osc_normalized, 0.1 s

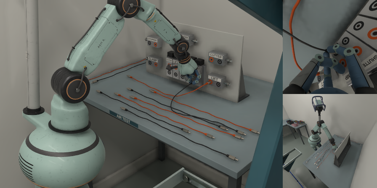R 607 -68 71, 44 3 -89, 89 7 45, 17, tips 0 28 100, 9 -5 140, -10 -6 140. Base. Camera -644 -1115 778, 59 68 -43, 74 -67 -4

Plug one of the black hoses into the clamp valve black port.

[-0.019, 0.000, 0.000, 0.000, 0.011, 0.000, 0.99, 0.000, 0.000, 0.000, 0.000, 0.000, 0.000, 0.000, 0.000, 0.000, 0.000, 0.000, 0.000]
